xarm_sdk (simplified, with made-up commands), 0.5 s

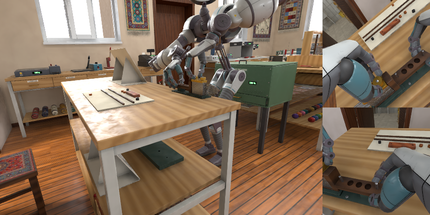R 594 372 863, -7 57 -82, 99 12 -1, 26, tips 21 35 153, 30 81 155, 6 81 154. L 576 520 925, -1 -2 -100, -99 10 1, 20, tips 19 -38 153, 34 -80 155, 9 -77 155. Camera 1108 1272 1034, -39 -88 -29, -91 42 -4
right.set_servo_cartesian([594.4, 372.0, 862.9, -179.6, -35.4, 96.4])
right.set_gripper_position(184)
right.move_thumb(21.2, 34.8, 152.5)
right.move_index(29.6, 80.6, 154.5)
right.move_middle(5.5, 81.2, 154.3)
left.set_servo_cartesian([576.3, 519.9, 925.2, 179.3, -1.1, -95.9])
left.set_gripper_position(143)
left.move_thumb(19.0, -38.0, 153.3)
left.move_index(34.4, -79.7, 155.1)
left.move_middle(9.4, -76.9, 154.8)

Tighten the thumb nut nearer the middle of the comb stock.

right.set_servo_cartesian([594.0, 372.2, 863.0, -179.6, -35.4, 96.6])
right.set_gripper_position(77)
right.move_thumb(24.1, 67.7, 140.5)
right.move_index(28.6, 60.4, 147.4)
right.move_middle(6.9, 71.1, 150.4)
left.set_servo_cartesian([575.3, 518.5, 924.3, 179.4, -0.8, -68.4])
left.set_gripper_position(217)
left.move_thumb(20.4, -32.1, 153.3)
left.move_index(34.4, -83.2, 155.1)
left.move_middle(9.4, -84.1, 154.9)
